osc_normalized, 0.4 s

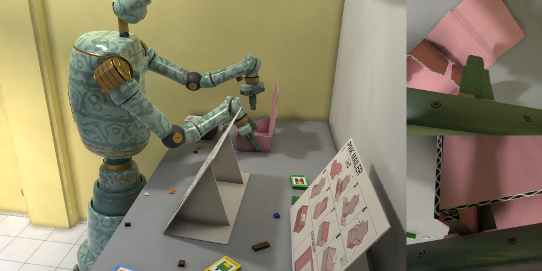R 616 -70 825, 52 -8 -85, 15 99 0, 9. L 631 210 905, 8 -1 -100, 89 45 7, 0. Base. Camera 367 -1506 1495, 1 92 -39, 100 -2 -1

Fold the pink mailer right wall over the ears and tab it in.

[-0.004, -0.134, 0.000, -0.003, 0.000, 0.045, 0.88, -0.006, 0.048, -0.037, -0.031, -0.008, 0.442, 1.00, 0.000, 0.000, 0.000]
